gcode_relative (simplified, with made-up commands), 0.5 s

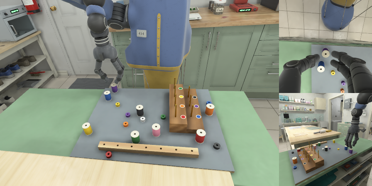R 492 -113 93, 0 3 -100, -17 98 3, 33, tips 0 -29 177, 15 27 178, -15 27 178. Camera 1080 271 509, -73 -30 -61, -32 94 -9

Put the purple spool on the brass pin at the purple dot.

G91 G1 X-0.3 Y-0.9 Z-5.1 A0.0 B0.0 C0.0 S33.0
